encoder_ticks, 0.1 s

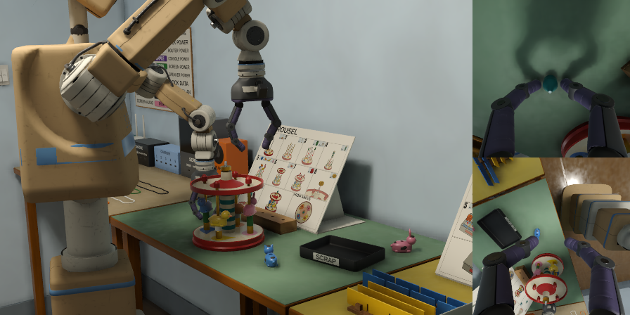R joints 135 6 -119 99 -60 40 5, 370 -108 1111, 0 0 -100, -100 4 0, 37, tips 0 -27 145, 0 27 146. L joints 86 51 -126 75 -50 6 -92, 382 468 797, 0 0 -100, 87 -50 0, 27, tips 0 22 146, 0 -22 146. Torso joints 550. Base. Camera -39 -1503 1356, 25 95 -18, 96 -26 -3
3588,2119,694,3174,1371,2504,2100,37,0,-27,145,0,27,146,3021,2630,609,2905,1483,2119,998,27,0,22,146,0,-22,146,550,0,0,2048

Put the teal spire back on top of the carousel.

3588,2119,694,3174,1371,2504,2100,38,0,-27,146,0,28,146,3021,2630,609,2905,1483,2119,998,19,0,17,146,0,-18,146,550,0,0,2048
